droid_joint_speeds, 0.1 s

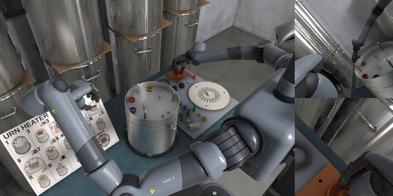R joints 52 57 -71 72 61 -32 30, 707 -330 38, 0 0 -100, 99 15 0, 26, tips 16 25 124, 25 68 125, 6 68 125, -13 40 67. L joints 26 63 17 92 115 -99 -47, 523 366 373, 10 -33 -94, -26 90 -35, 20, tips 17 -29 123, 25 -65 125, 6 -65 124, -14 -66 121. Torso joints 620. Base. Camera -51 624 991, 52 -48 -70, -67 -74 0

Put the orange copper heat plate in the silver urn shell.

[-0.01, 0.00, 0.01, 0.01, -0.07, -0.02, 0.09, 0.85, 0.000, 0.010, 0.000, -0.005, -0.012, 0.000, 0.000, -0.010, 0.000, 0.000, 0.000, 0.000, 0.00, 0.00, 0.00, 0.00, 0.00, 0.00, 0.00, 0.79, 0.000, 0.000, 0.000, 0.000, 0.000, 0.000, 0.000, 0.000, 0.000, 0.000, 0.000, 0.000, 0.000, 0.000, 0.000, 0.00]
